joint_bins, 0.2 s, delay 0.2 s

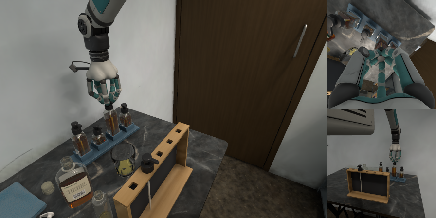R joints 0 72 55 0 52 109, 757 7 191, 1 0 -100, -32 -95 0, 18, tips 0 -17 146, 15 -6 147, 10 13 146, -10 14 147, -17 -6 146. Torso joints 863. Base. Camera 221 346 518, 53 -67 -53, -78 -62 0

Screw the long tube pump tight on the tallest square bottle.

128 128 128 128 128 128 4 128 128 128 129 129 129 129 129 128 127 129 128 128 126 128 128 128 128 128
